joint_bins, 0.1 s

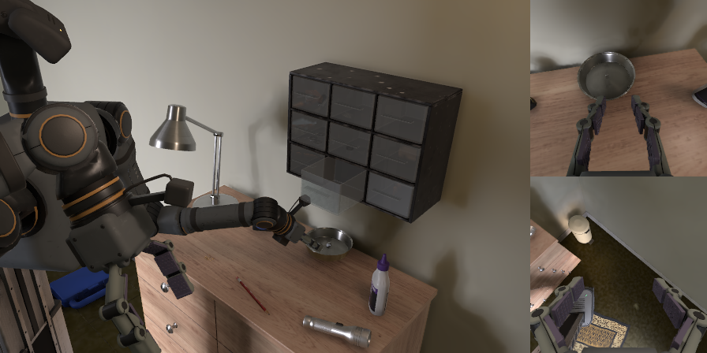R joints 35 111 138 102 -86 -138, 385 -330 480, 47 -17 -87, -2 -98 18, 106. L joints 1 14 102 -18 -70 48, 548 389 96, 54 48 -69, 67 -74 0, 44. Torso joints 840. Camera 527 -687 850, -9 89 -45, 99 10 0

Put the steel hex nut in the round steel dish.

done
